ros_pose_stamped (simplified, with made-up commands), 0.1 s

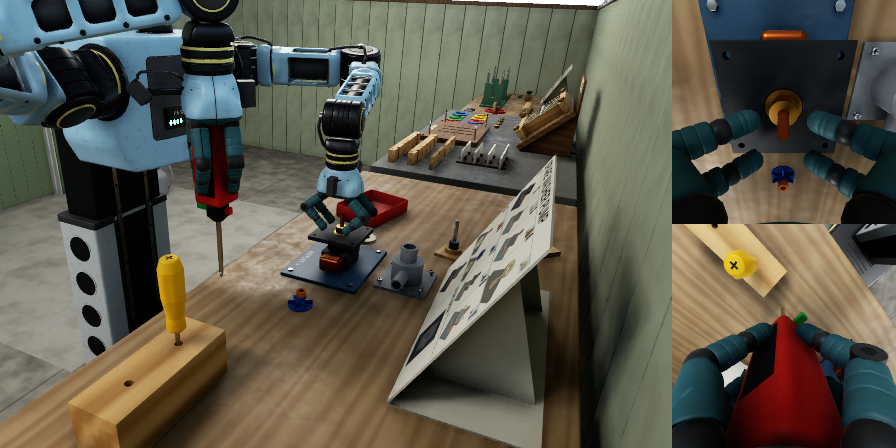R 379 -270 1122, -1 3 -100, -71 71 3, 17, tips 19 -16 129, 19 17 130, -19 18 130, -19 -17 130. L 414 54 931, 0 0 -100, 100 0 0, 32, tips 19 24 109, 19 -24 109, -19 -24 109, -19 24 109. Base. Camera 758 -763 1326, -36 85 -39, 91 41 5
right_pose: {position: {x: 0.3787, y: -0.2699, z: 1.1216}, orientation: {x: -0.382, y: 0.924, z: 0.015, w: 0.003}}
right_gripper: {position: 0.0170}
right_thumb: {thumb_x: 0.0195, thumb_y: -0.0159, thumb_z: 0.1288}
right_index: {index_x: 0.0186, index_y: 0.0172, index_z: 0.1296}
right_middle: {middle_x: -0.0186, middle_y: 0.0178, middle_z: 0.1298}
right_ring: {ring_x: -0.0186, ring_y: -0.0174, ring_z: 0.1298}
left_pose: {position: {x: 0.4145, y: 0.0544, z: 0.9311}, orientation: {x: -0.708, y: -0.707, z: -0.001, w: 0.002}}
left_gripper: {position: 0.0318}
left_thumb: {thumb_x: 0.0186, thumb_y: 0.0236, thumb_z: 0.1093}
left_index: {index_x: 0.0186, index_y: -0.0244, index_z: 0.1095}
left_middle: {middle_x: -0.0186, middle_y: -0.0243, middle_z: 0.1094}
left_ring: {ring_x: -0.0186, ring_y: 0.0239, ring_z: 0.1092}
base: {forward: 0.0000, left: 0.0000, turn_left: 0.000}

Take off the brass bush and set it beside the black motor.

right_pose: {position: {x: 0.3785, y: -0.2698, z: 1.1226}, orientation: {x: -0.382, y: 0.924, z: 0.015, w: 0.003}}
right_gripper: {position: 0.0019}
right_thumb: {thumb_x: 0.0182, thumb_y: 0.0125, thumb_z: 0.1122}
right_index: {index_x: 0.0206, index_y: -0.0248, index_z: 0.0986}
right_middle: {middle_x: -0.0186, middle_y: -0.0254, middle_z: 0.0986}
right_ring: {ring_x: -0.0186, ring_y: 0.0254, ring_z: 0.0979}
left_pose: {position: {x: 0.4136, y: 0.0545, z: 0.9167}, orientation: {x: -0.708, y: -0.707, z: -0.001, w: 0.000}}
left_gripper: {position: 0.0119}
left_thumb: {thumb_x: 0.0186, thumb_y: 0.0116, thumb_z: 0.1093}
left_index: {index_x: 0.0186, index_y: -0.0124, index_z: 0.1095}
left_middle: {middle_x: -0.0186, middle_y: -0.0123, middle_z: 0.1094}
left_ring: {ring_x: -0.0186, ring_y: 0.0119, ring_z: 0.1091}
base: {forward: 0.0002, left: -0.0001, turn_left: 0.001}
